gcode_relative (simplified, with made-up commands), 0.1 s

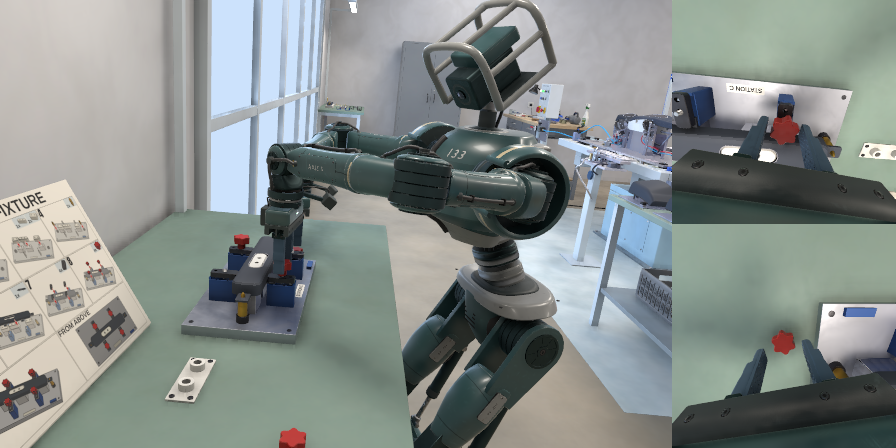R 416 -197 58, 0 0 -100, 4 100 0, 49. L 491 122 108, 0 0 -100, 39 92 0, 43. Base. Camera 622 1113 482, -22 -94 -28, -98 21 7

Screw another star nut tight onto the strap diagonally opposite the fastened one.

T2 G91 G1 X0.0 Y0.0 Z0.0 A0.0 B0.0 C12.4 S43.5
